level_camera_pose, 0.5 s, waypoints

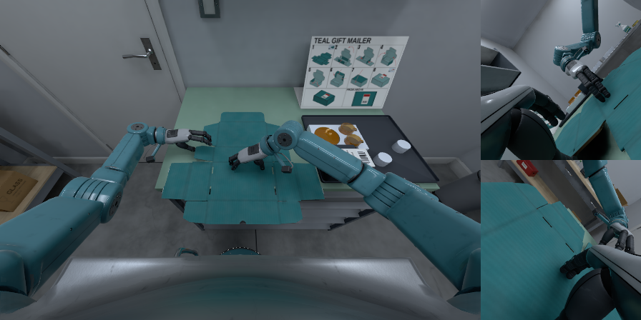R 27 526 320, -2 99 12, -100 -2 4, 96, tips 15 -11 123, 21 102 125, 4 101 125. L -151 500 403, 67 73 12, -74 67 2, 61, tips 15 -8 124, 21 -84 126, 4 -85 125. Base. Head 0 56. Camera 541, 0 83 56, 100 0 0
R507631330498599512400498504096t500500500i500500500m500500500 L462625351567573512426567502061t500500500i500500500m500500500 B500500500 E500500

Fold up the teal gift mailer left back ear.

R507636330500599511400500504082t502507501i501501500m500503502 L477617350557581510418557504060t500499500 E501499
